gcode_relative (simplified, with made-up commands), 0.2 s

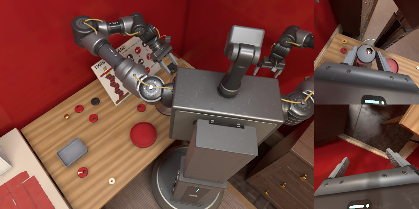R 505 -329 187, 0 0 -100, 0 100 0, 110. L 346 212 336, -36 -65 -67, -87 49 0, 54. Base. Camera -400 162 1210, 50 9 -86, 16 -99 -1

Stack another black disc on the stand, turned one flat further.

T2 G91 G1 X0.4 Y0.5 Z-5.1 A0.0 B0.0 C0.0 S44.6
